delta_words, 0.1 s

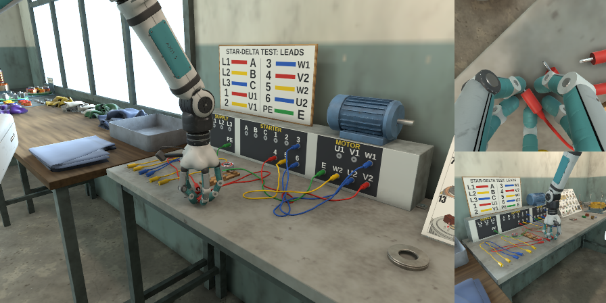R -76 388 815, 0 100 0, 77 0 64, 29, tips 0 -22 146, 20 -7 147, 13 18 147, -13 18 147, -21 -7 147. Camera 403, 0 31 95, 100 1 0

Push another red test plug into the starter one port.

R down 1 tipaway 0t500500501i501500500m500500500r500500500l500500500
